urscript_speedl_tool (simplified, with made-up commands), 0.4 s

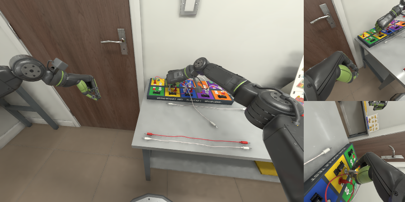R 110 398 579, -8 83 55, -100 -5 -8, 0, tips 16 36 124, 16 58 126, 7 45 64, -10 43 57, -22 41 52. L -239 323 384, 38 92 -10, -27 1 -96, 0, tips 14 -39 123, 19 -49 125, 6 -44 68, -10 -41 61, -21 -40 55. Base. Head 6 42. Camera 466, 0 67 74, 100 0 0

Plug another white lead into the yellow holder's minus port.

right: speedl(in_tool([0.006, 0.000, 0.008, 0.00, 0.00, 0.00]), a=5)
right: rq_move(255)
right: set_thumb([0.000, 0.000, 0.000])
right: set_index([0.000, 0.000, 0.000])
right: set_middle([0.000, 0.000, 0.000])
right: set_ring([0.000, 0.000, 0.000])
right: set_little([0.000, 0.000, 0.000])
left: speedl(in_tool([0.000, 0.000, 0.000, 0.00, 0.00, 0.00]), a=5)
left: rq_move(254)
left: set_thumb([0.000, 0.000, 0.000])
left: set_index([0.000, 0.000, 0.000])
left: set_middle([0.000, 0.000, 0.000])
left: set_ring([0.000, 0.000, 0.000])
left: set_little([0.000, 0.000, 0.000])
set_base([0.000, 0.000, 0.000])
set_head([0.00, 0.00])
